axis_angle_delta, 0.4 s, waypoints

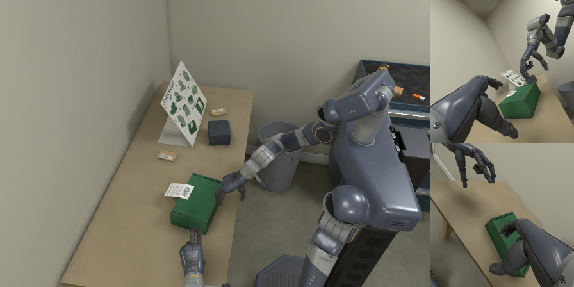R 414 -20 148, -1 -1 -100, 93 37 -1, 73, tips 15 3 125, 24 91 125, 6 91 126, -9 40 66, -21 39 60. L 501 199 138, 7 -77 -63, -28 59 -76, 96, tips 15 12 123, 24 -105 125, 6 -106 126, -10 -40 70, -22 -39 62. Base. Camera 360 845 1241, 11 -73 -68, -99 -16 2

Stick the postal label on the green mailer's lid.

right position: -0.2 -0.1 0.1; gripper: 7.3; thumb: 0.0 0.0 0.0; index: 0.0 0.0 0.0; middle: 0.0 0.0 0.0; ring: 0.0 0.0 0.0; little: 0.0 0.0 0.0
left position: -0.2 -0.1 0.1; thumb: 0.0 0.0 0.0; index: 0.0 -0.1 0.0; middle: 0.0 0.0 0.0; ring: 0.0 0.0 -0.4; little: 0.1 0.0 -0.2
base: 1.6 0.8 -2.7
